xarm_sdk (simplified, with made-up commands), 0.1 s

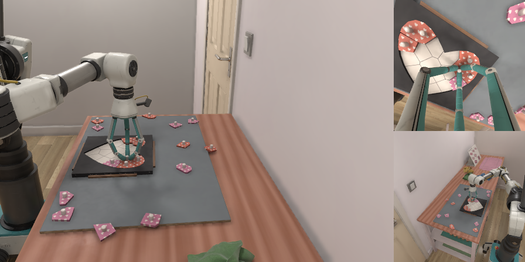R 481 -278 34, -1 -1 -100, 1 -100 1, 8, tips 0 -10 199, 9 5 199, -9 5 199. Base. Camera 568 -1173 535, 14 90 -42, 99 -13 4
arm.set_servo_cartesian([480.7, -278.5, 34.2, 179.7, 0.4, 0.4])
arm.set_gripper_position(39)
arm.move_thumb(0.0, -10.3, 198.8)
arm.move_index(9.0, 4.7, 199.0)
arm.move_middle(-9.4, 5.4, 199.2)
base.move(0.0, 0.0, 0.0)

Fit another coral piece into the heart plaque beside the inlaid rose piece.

arm.set_servo_cartesian([481.0, -278.2, 34.9, 179.7, 0.4, 0.4])
arm.set_gripper_position(50)
arm.move_thumb(0.0, -11.3, 198.8)
arm.move_index(10.0, 5.7, 199.0)
arm.move_middle(-11.4, 6.4, 199.2)
